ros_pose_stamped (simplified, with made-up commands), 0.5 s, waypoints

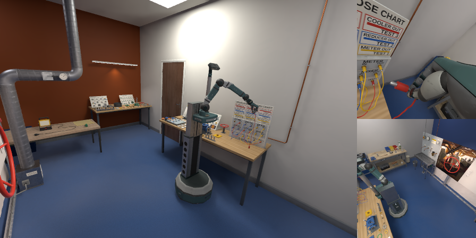R 480 446 1312, 3 18 -98, 79 59 13, 0, tips 15 35 126, 18 50 125, 6 45 63. Base. Camera 1263 -1440 1711, -73 62 -28, 63 77 5
pose: {position: {x: 0.4802, y: 0.4460, z: 1.3121}, orientation: {x: -0.442, y: -0.892, z: -0.086, w: 0.025}}
gripper: {position: 0.0000}
thumb: {thumb_x: 0.0145, thumb_y: 0.0351, thumb_z: 0.1258}
index: {index_x: 0.0177, index_y: 0.0503, index_z: 0.1254}
middle: {middle_x: 0.0060, middle_y: 0.0449, middle_z: 0.0632}
base: {forward: 0.0000, left: 0.0000, turn_left: 0.000}

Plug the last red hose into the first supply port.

pose: {position: {x: 0.4791, y: 0.4490, z: 1.2769}, orientation: {x: -0.430, y: -0.900, z: -0.073, w: 0.020}}
thumb: {thumb_x: 0.0159, thumb_y: 0.0499, thumb_z: 0.1214}
index: {index_x: 0.0189, index_y: 0.0393, index_z: 0.1213}
middle: {middle_x: 0.0060, middle_y: 0.0445, middle_z: 0.0634}
base: {forward: 0.0001, left: 0.0000, turn_left: 0.000}
